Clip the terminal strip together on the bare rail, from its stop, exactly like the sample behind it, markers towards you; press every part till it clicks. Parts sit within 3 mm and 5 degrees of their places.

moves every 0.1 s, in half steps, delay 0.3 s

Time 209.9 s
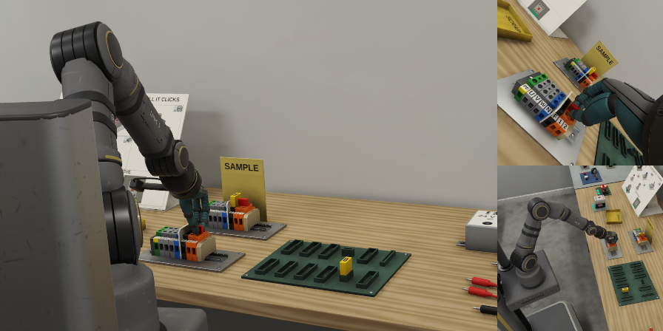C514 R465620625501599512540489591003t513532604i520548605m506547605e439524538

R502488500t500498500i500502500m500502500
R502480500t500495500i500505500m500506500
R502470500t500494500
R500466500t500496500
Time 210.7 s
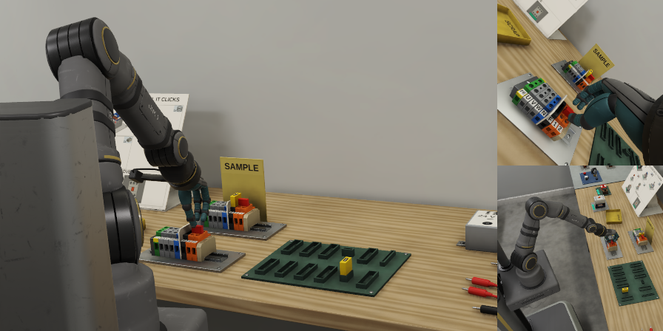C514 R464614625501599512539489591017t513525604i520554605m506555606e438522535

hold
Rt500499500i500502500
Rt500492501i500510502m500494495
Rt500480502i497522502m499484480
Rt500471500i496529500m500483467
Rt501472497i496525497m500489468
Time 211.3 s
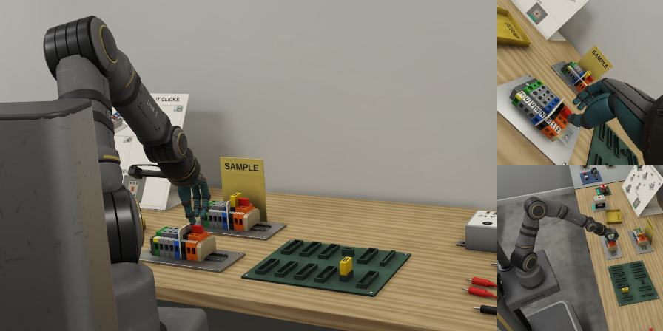C514 R464614625501599512540489591020t512523605i520557606m505553605e437522535

Rt500482496i495515496m501496478
hold
Rm500499495
Rm500500496
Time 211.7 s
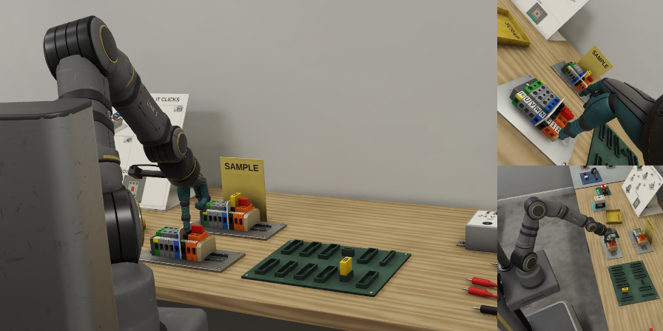C514 R464614625501599512540489591056t513493604i515587605m505536569e437522535

R506500499t500508501i500497500m500501497
R520500491t500514501i500492500
R542502477t500517501i500489500
R572502459502502500500t500514500
R595504443501504498500t500507500i500491499
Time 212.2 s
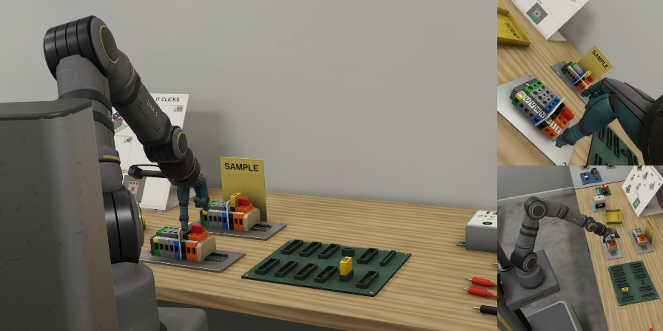C514 R465614624501599512539489591054t513493604i513583606m505536563e438522535

R613504434503504497500t500505500i500495500
R618506428503504495500i500495500
R622506428505506495500t500507500i500495500m500500499
R624506427505508495500t500501500i500498500m500500499
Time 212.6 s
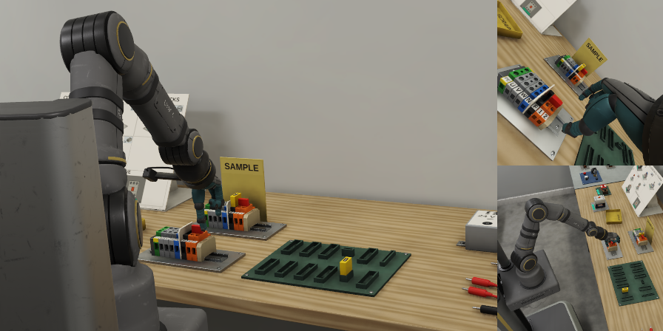C514 R476614618501599512541488591033t513508604i513572605m505537563e449519531

R625506425505508495500t500507500i500493500
R625506425505508495500t500498500i500501500m500500501
R625508425505506495500i500501500m500500501
R624508427505506495500
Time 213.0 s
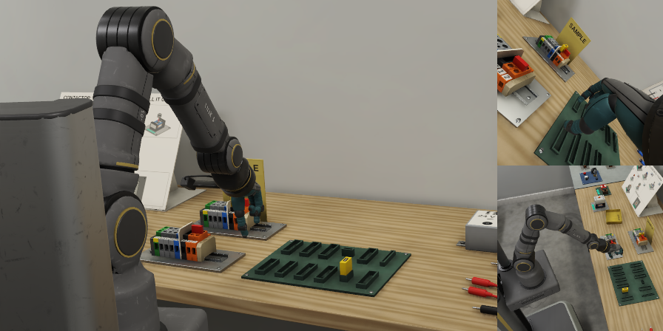C514 R496615606505599515543484589027t512512604i513567605m505537562e464518523

R622510428
R617514431503504497500
R595520443
R570524457
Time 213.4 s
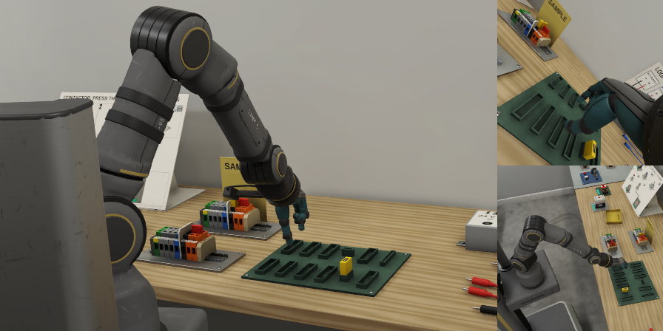C514 R517617594509598518545480587028t512511604i513567605m505537563e477521513

R539522476
R518516489
hold
hold
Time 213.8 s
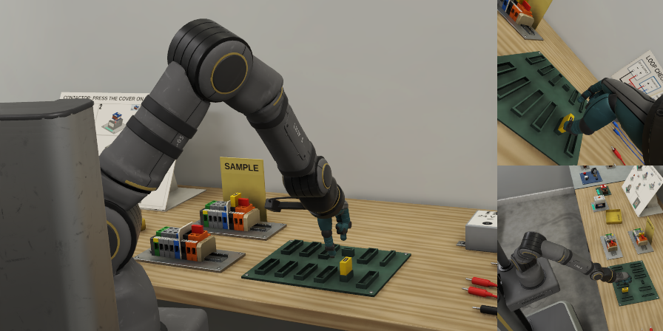C514 R532620585510598519546479586028t512511604i513567605m505537563e487527504

hold
hold
R500510500
R502522500
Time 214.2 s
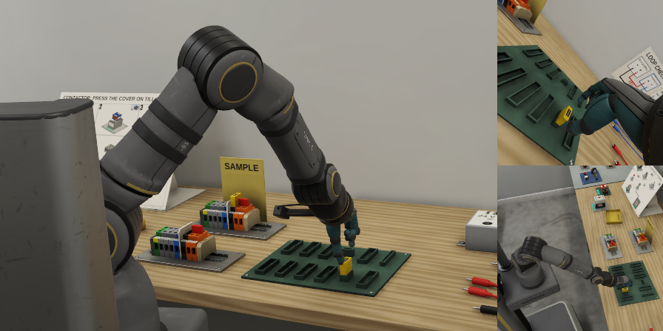C514 R533621584510598519546479586028t512511604i513567605m505537563e487527504

R500530500
R500530500t501503500i500497500
R500526500t501505500i500495500
R500518500t500505500
R500510502t500505500i500495500
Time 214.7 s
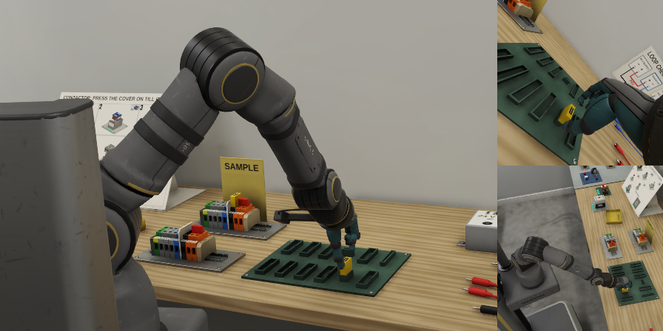C514 R533625584510598519546479586028t512511604i513567605m505537563e489529506

Rt500504500i500495500
Rt500504500i500495500
Rt500503500i500495500
Rt500504500i499500500
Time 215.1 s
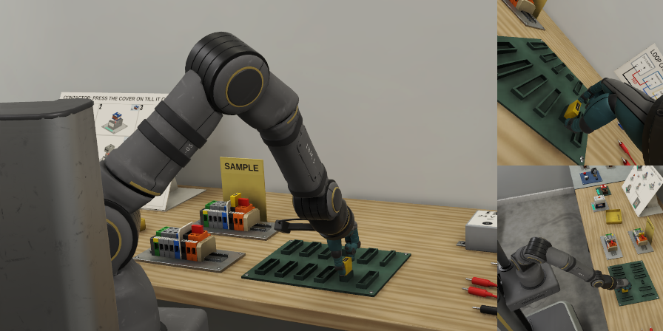C514 R533628584510598519546479586021t513516604i513562605m505537563e489530508

R500496500i500496499
R500480500t501512497i502486496m500500498
R495460503t501520494i503477493m500500497
R471444518t502523493i504477492
